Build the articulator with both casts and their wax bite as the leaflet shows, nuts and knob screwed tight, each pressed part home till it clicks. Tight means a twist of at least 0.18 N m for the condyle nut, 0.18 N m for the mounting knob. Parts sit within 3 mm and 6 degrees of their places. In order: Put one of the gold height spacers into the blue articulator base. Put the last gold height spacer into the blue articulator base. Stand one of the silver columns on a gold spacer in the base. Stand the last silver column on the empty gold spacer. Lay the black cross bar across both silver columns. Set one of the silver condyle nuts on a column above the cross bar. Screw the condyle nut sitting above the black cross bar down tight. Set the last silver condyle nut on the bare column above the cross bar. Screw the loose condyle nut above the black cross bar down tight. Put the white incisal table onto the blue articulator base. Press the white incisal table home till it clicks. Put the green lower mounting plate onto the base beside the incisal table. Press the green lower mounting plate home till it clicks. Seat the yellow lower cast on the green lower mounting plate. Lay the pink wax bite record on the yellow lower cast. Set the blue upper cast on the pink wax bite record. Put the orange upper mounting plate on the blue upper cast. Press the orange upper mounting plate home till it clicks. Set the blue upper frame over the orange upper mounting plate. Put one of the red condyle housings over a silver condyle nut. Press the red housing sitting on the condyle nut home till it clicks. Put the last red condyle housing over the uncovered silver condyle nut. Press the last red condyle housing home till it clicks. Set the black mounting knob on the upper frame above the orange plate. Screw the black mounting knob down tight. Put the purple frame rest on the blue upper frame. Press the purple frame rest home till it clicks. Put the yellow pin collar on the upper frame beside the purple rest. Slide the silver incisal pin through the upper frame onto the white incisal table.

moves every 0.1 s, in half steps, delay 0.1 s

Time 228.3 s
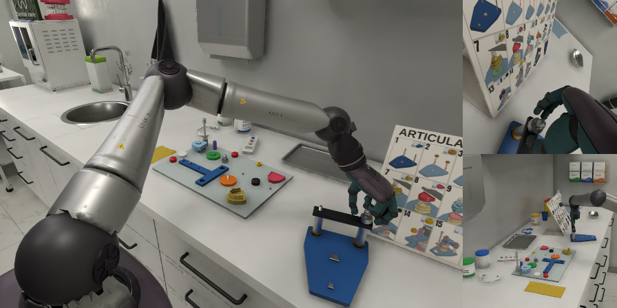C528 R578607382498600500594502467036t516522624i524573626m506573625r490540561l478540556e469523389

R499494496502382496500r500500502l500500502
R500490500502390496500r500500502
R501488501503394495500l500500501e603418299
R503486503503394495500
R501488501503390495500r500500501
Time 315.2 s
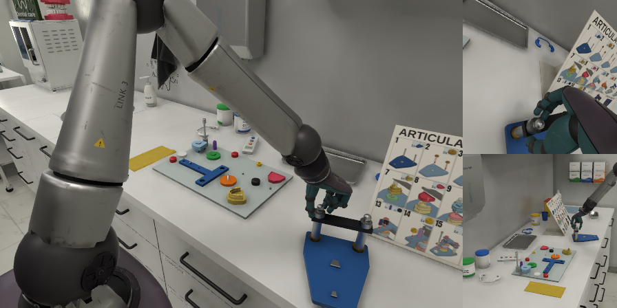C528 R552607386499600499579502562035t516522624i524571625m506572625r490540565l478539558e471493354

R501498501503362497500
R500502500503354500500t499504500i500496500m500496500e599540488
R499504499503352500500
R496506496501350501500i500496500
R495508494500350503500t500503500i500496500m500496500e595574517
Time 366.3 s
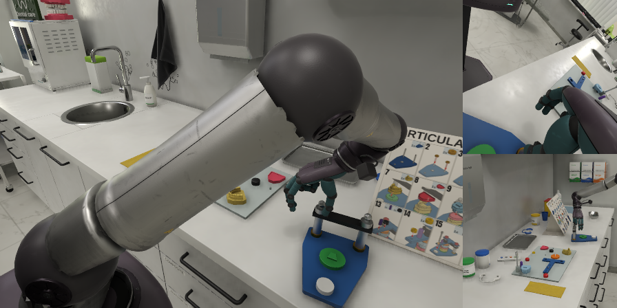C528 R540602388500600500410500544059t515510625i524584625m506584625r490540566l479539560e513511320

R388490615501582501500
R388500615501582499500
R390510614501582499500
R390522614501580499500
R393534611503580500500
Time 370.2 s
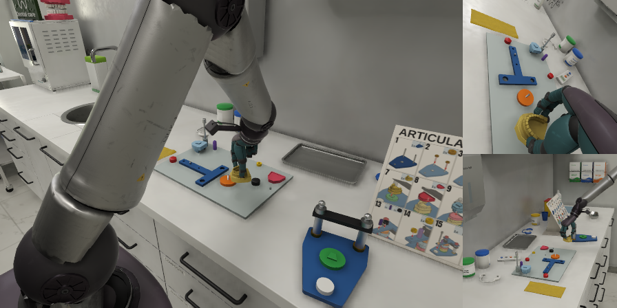C528 R507596424500600500479500598038t515521624i523572625m506576626r491540558l479539553e487492330

R600416390500448500500
R609438382500442500500
R614462375500440500500r500501499l500501499
R618484371499440501500
R620506370499440501500
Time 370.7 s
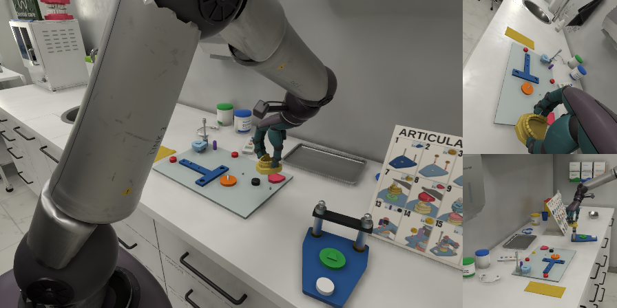C528 R526582403500600500447500585038t515521624i523572625m506576626r490541557l478541552e494495319

R618528371499440501500t499510498r500502499l500501499
R614552375499440501500
R605574383500442500500
R593600397500450500500
R579620411500462500500
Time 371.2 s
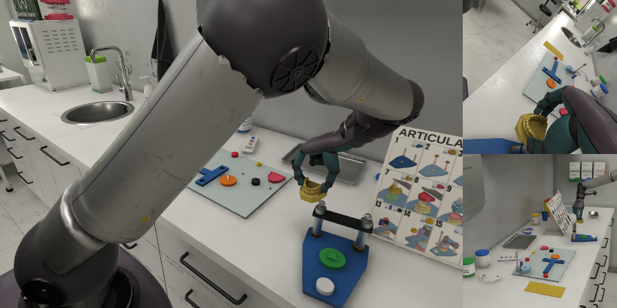C528 R548589380500600500418500558038t515521624i523572625m506576626r490543556l478542551e511509315

R556630434499476501500
R535626458
R517592477
hold
hold
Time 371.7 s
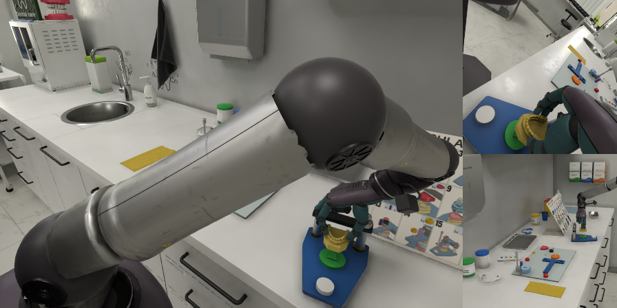C528 R558612369499600500411499546038t515521624i523572625m506576626r490543556l478542551e521522314

hold
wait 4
R497498500
R496498501
hold
hold
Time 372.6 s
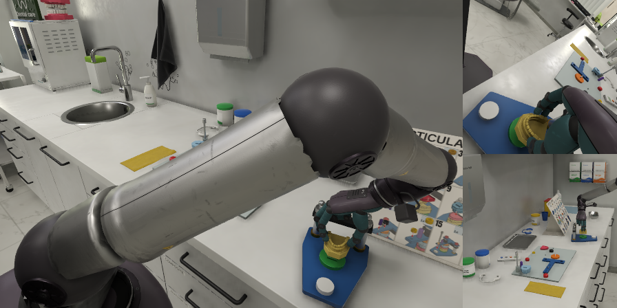C528 R558613369499600500411499546038t515521624i523572625m506576626r490543556l478542551e521522314

Rt501510499m500491498
hold
hold
hold
R499512499496498504500
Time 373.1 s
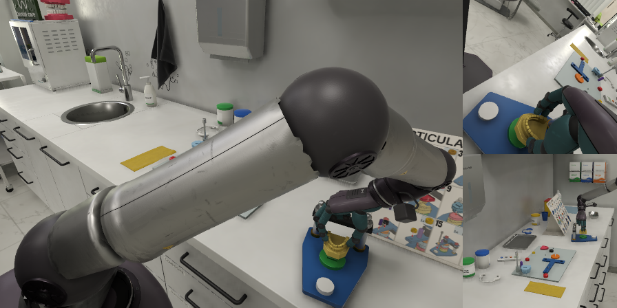C528 R558613369499600500411499546038t515520625i523572625m507576626r490543556l478542551e521522315

R497524500492498509500
R497530500492498509500
R497528500
R497522500
R496520498
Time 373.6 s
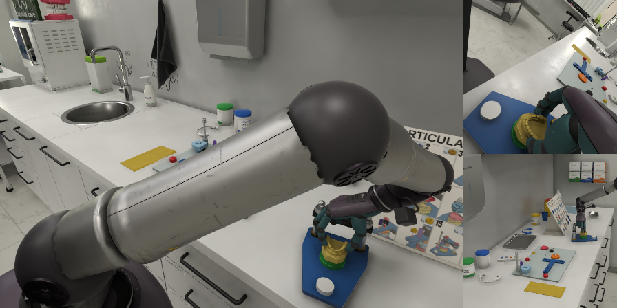C528 R558618369495600496411497545038t515520625i523572625m507576626r490543556l478542551e524526317

hold
hold
R499502499
hold
hold
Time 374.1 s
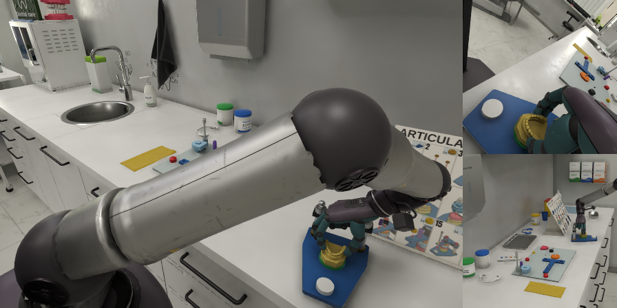C528 R558620369495600496411497545038t515520625i523571625m507576626r490543556l478542551e524527317

R499506499t500513497
R497514500t500514497i500497499
R497520500m499491497
R497526500
R499532499
R499536499
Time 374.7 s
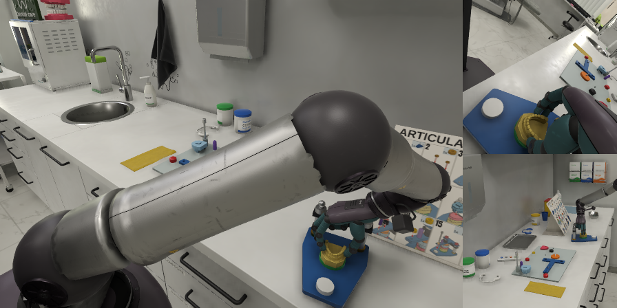C528 R558621369495600496411497545039t515520624i524572625m506576624r490543556l478542551e525528317

Rt501515497i499495499m500492499
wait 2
R499532499
R499534499
R499536499
hold
